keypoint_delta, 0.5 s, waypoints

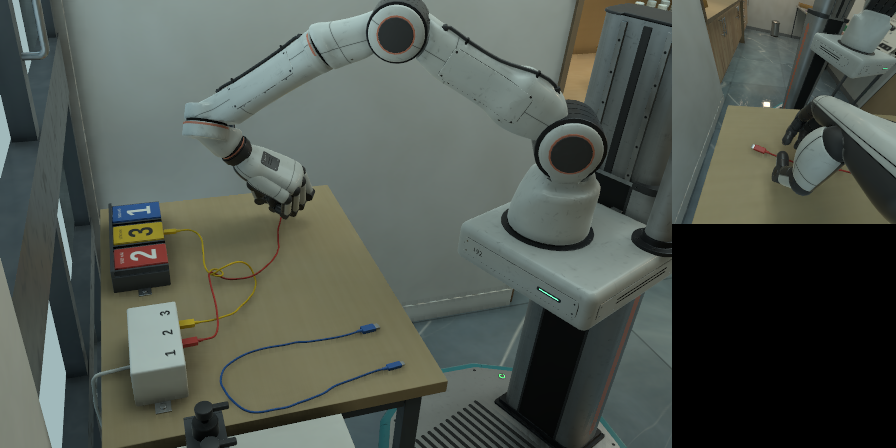R -92 741 1285, 1 93 36, 99 3 -11, 3, tips 24 49 155, 26 85 157, 9 61 105, -14 57 94, -30 55 85. Base. Camera 773, 2 52 85, 100 -4 0

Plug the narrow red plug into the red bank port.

R500533521497500500506500499t500500500i499500500m500500501r500500500l501500500 B500500500
